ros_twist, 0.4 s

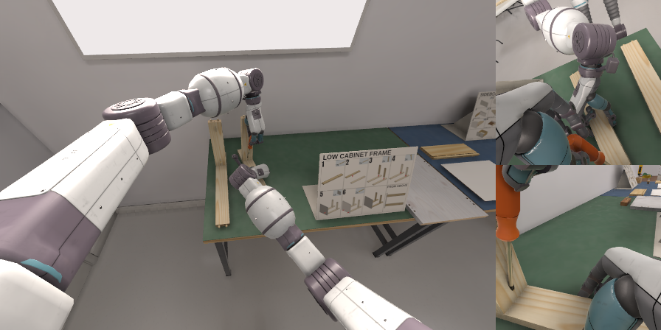R 752 -13 820, 50 21 -84, 38 -93 -1, 34, tips 22 20 154, 22 94 155, 9 55 79. L 808 7 1021, 32 8 -94, 84 44 33, 14, tips 22 -43 152, 36 -82 155, 7 -74 154. Base. Head 2 46. Camera 125 2 1537, 70 3 -72, 4 -100 0

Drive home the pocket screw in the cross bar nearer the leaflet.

right_twist: {linear: {x: 0.000, y: 0.000, z: 0.000}, angular: {x: 0.00, y: 0.00, z: 0.00}}
right_gripper: {position: 0.019}
right_thumb: {thumb_x: 0.000, thumb_y: 0.000, thumb_z: 0.000}
right_index: {index_x: 0.000, index_y: 0.000, index_z: 0.000}
right_middle: {middle_x: 0.000, middle_y: 0.000, middle_z: 0.000}
left_twist: {linear: {x: 0.000, y: -0.001, z: 0.000}, angular: {x: 0.00, y: 0.00, z: 0.00}}
left_gripper: {position: 0.027}
left_thumb: {thumb_x: -0.001, thumb_y: 0.025, thumb_z: 0.001}
left_index: {index_x: -0.004, index_y: -0.008, index_z: -0.002}
left_middle: {middle_x: 0.004, middle_y: -0.025, middle_z: 0.000}
cmd_vel: {linear: {x: 0.000, y: 0.000}, angular: {z: 0.000}}
head: {pan: 0.00, tilt: 0.00}
